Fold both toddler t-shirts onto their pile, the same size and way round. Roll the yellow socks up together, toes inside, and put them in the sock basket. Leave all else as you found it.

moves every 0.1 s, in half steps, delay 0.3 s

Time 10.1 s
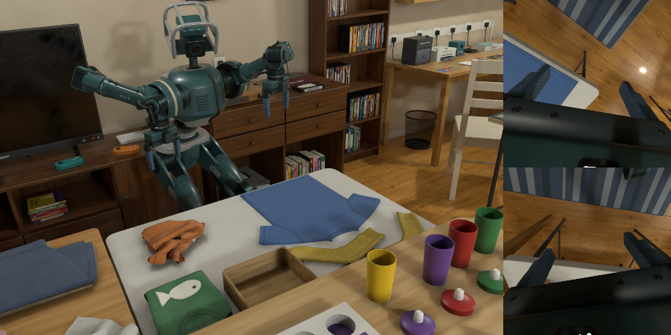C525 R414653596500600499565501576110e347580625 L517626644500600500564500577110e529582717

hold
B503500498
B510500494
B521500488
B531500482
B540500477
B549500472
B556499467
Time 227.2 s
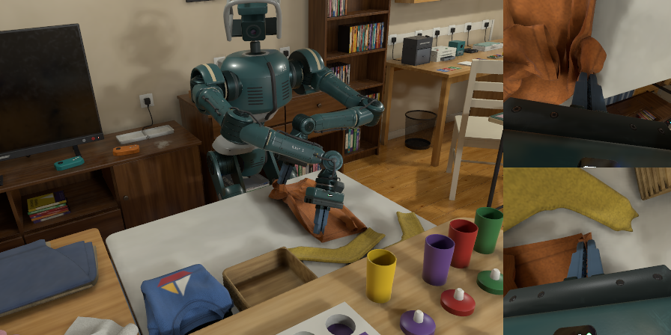C525 R540679511476583450415457469004e484605551 L517668573459588477414454477003e604624625

R506504502494498505500 L523516509488512506500
R506504502495498504500 L521520508489510505500
R506506502495498504500 L519520509489510505500
R504506501495498504500 L517520507489510505500
R503506502495498504500 L517520507492508504500
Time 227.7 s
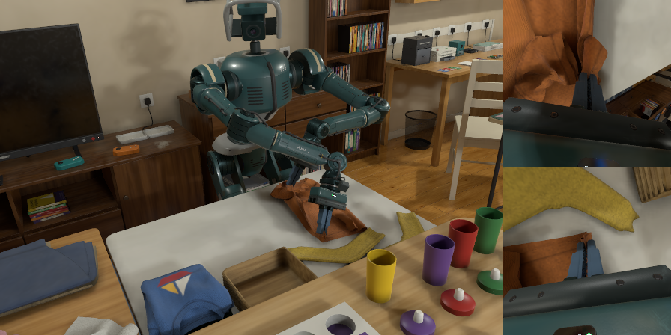C525 R542679512473579445418451470004e488607553 L524672576450583473416447492003e612626636

R503504502496498502500 L515518506493506503500
R502504501 L509510504496504502500
hold
R500504500500500500500
hold
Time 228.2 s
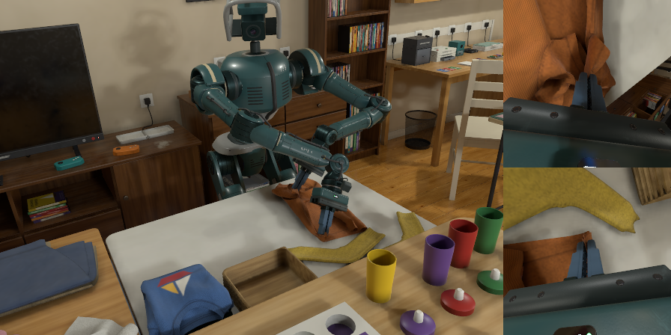C525 R543680512472576441420448471004e491608555 L528677578446579471417444502003e615628643

hold
R502504501 L502500501
R503502502500500500500 L505500504500502500500
R505502504 L508502506498502499500
R508500503 L510500507498502499500
R508500503500500500500 L511500508498502499500
R508498503 L513500507498504499500
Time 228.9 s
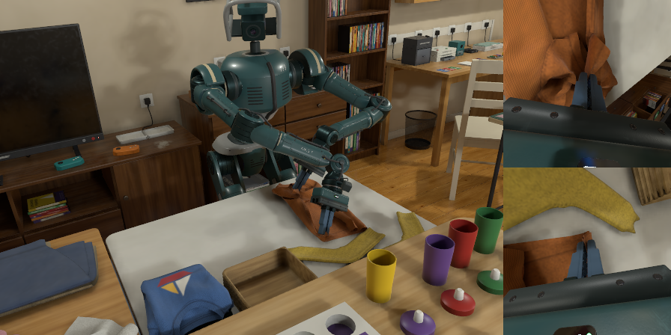C525 R543680512472576441420448471004e491608555 L529677578446579471417444502003e616628644

R506498502 L508500506
R504498501 L506500505
hold
R502500501 L502500501
hold
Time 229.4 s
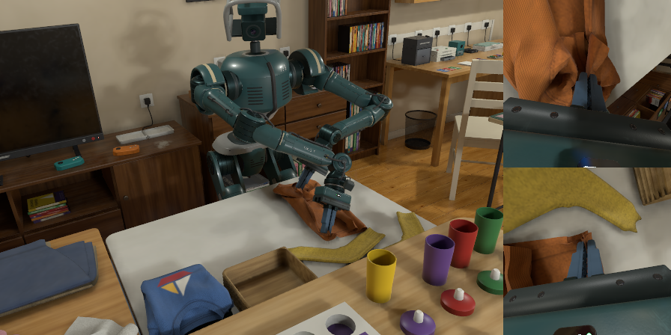C525 R545680513472576441420448471004e493608556 L532677580446579471417445505003e618627646

R500500500
R500500500498500499508 L500500500500500497511
R500496500502500494500 L502496501501502491500
R500492500508502489500 L502494501505504486500
R502494501513502485500 L503496502509504481500e493478465
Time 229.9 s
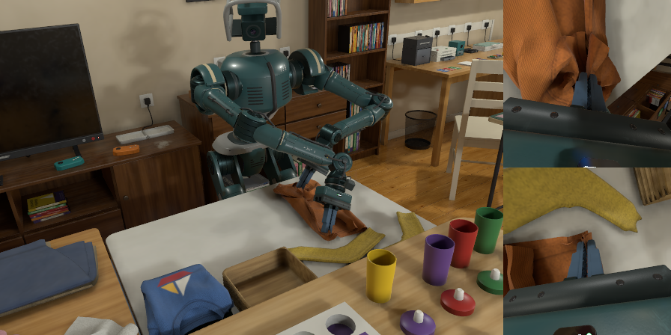C525 R545680513472576441420448471007e493608556 L532677581446579471417445505003e618627646

R504498501515502483500 L509498504509504477500
R510498503516502482500 L515498506510504475500
R512500504516502482500 L517500507513502475500
R514500505515502483500 L519502509513502475500
R514500508515502483500 L519502509512504477500
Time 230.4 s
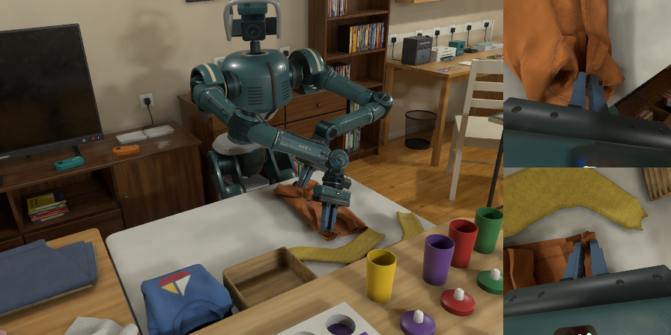C525 R547679514482585450413463468012e487606552 L534676582460589478408461505014e616622639

R513500507515502483500 L521500508510504480500
R513500507512500487500 L520498510509506481500
R514500505510500490500 L520498510506508485500
R515498506509500491500 L520500510504508488500
R511496505509502491500e497494498 L521498508503508490500
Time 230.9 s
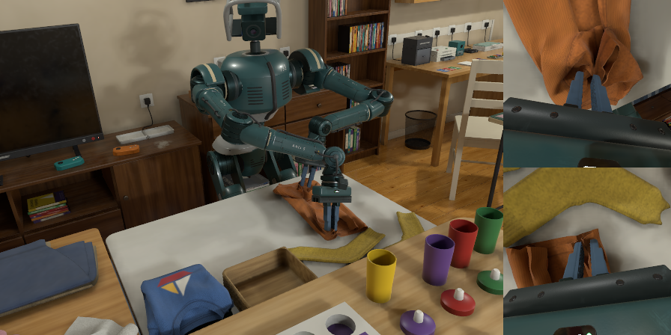C525 R550679515495592462408481465012e482607550 L539676584479597489402480505014e613617632

R509494504509502491500 L522496511504510491500
R503490502509510491500 L525494510502514494500
R499488502509518491507 L529490508498516496506
R494482501509522491500 L531482508497516500500
R490476500509522491500 L533476506497516500500
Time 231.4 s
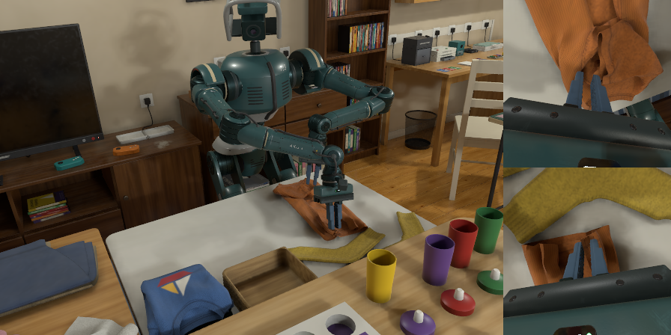C525 R553678516501595469406490466012e481606550 L544675586487599493402488513014e615614632

R487472501509522491500 L534472505497516500500
R486472499509522491506 L536470504497516500506
R483470500509522491500 L538468503497516500500
R482470501509522491500 L537468500498518499500
R482472501510522493500 L537470497498518499500
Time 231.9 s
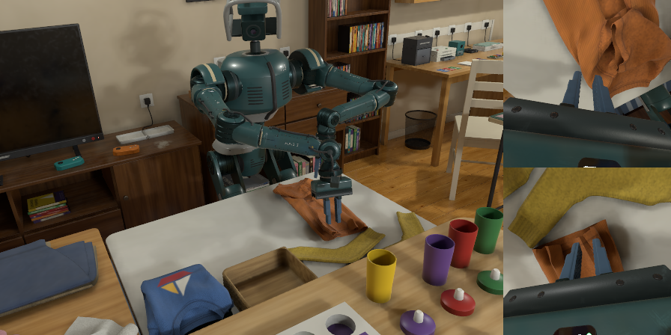C525 R550671517504597476401501487025e476604548 L554669588486599492405489530026e621609640

R480476500510522493505 L537476497497516500505
R482480501509524491500 L535482496497516500500
R480484500510526493500 L534484495496516499500
R477486498512526494500 L533488489496516499500
R474488498512526494500 L535490486498518499500
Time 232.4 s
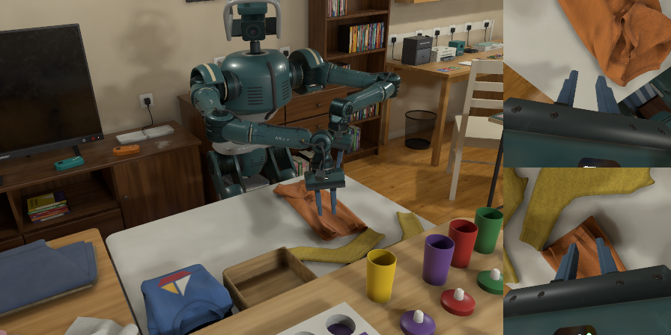C525 R546664517507598483401509507030e469602545 L563662588485598492410490543031e625604646

R470488498511528495500e466494495 L535490483498518499500
R467488498511528495500e467490494 L536490481496518499500
R464488499511528495500 L536490477496516499500e504488505
R462490497512528494500 L538492475496516499500
R459490495512528494500 L537492473496518499500
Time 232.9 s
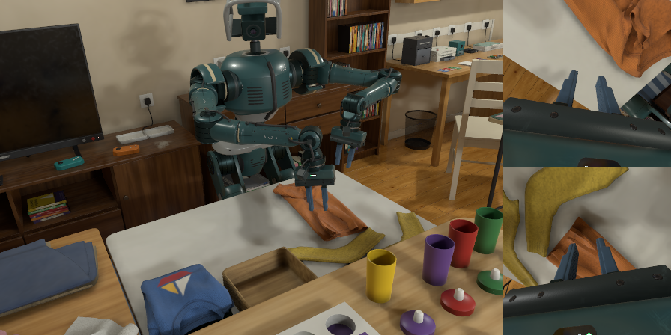C525 R538660517510599491407513535030e461601544 L573658583484598491420492559031e626602650

R456494495514528495500 L538494471497518500500
R456494495512526497500 L537494465498518499500
R454494496511526495500 L537496465497518498500
R449496495512528494500 L539496464496516499500
R454498496511526495500 L536498464496514499500
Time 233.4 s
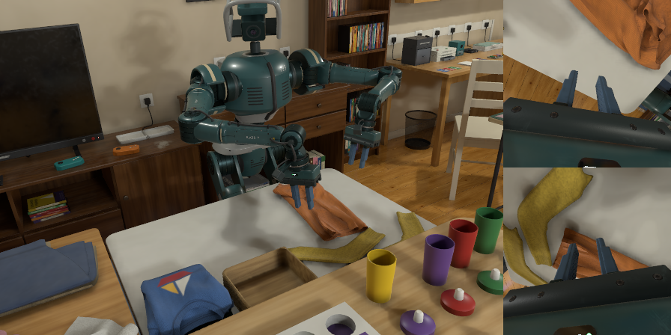C525 R527658516514599499420512559030e449602544 L584656576482598491430494572031e626601649

R472500497507516497500 L522500476498510499500
R491500499
hold
hold
hold
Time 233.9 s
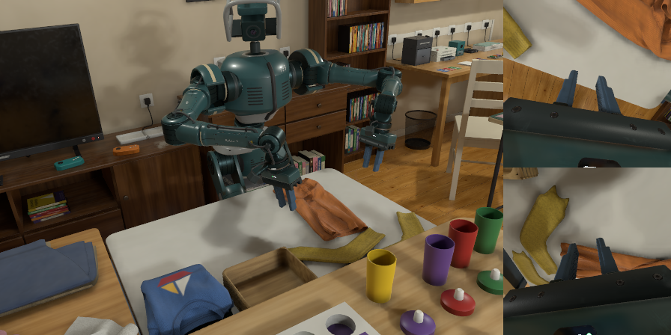C525 R517657515518598503433510573030e439602545 L591656569482598491439496579031e625601645

hold
B503495500
B507488500
B512480501
L498500496500500500500 B516474501
B518470501
